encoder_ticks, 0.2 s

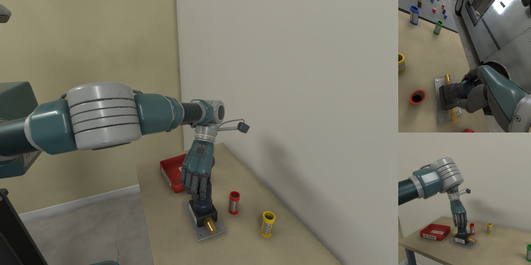R joints 106 19 -121 71 -75 108 -14, 570 -158 118, -1 1 -100, -53 -85 0, 41, tips 17 19 124, 22 75 126, 3 75 126, -12 69 122, -28 70 109. Torso joints 687. Base. Camera 455 -590 535, 21 86 -46, 97 -24 -1
3255,2266,670,2860,1197,3275,1888,41,17,19,124,22,75,126,3,75,126,-12,69,122,-28,70,109,687,0,0,2048

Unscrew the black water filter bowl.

3299,2306,656,3027,1043,3189,1694,26,17,60,109,20,50,119,4,60,121,-12,68,122,-28,70,109,687,0,0,2048
